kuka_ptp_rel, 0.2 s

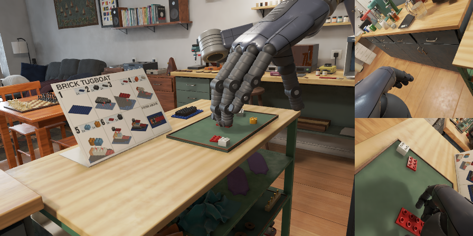R joints 25 76 118 96 -61 -100 -165, 254 -445 23, 0 0 -100, 83 56 0, 33, tips 16 13 112, 16 79 112, 6 44 74, -10 40 66, -22 39 59. L joints 25 56 -13 98 21 -115 2, 535 284 296, 0 0 -100, -100 0 0, 96, tips 15 12 123, 21 -106 124, 4 -106 125, -13 -107 122, -28 -104 102. Torso joints 645. Base. Camera 731 606 396, -23 -93 -29, -96 26 -6

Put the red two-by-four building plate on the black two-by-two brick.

R: PTP_REL {A1 0.44, A2 -1.27, A3 1.13, A4 -1.40, A5 0.98, A6 1.20, A7 -0.20}
R: GRIP(28.5)
R: SET_thumb({thumb_x -0.5, thumb_y 3.8, thumb_z 2.7})
R: SET_index({index_x -0.4, index_y -1.1, index_z 4.4})
R: SET_ring({ring_x 0.0, ring_y 0.5, ring_z -1.1})
L: PTP_REL {A1 0.00, A2 0.05, A3 0.01, A4 -0.03, A5 0.01, A6 -0.03, A7 0.01}
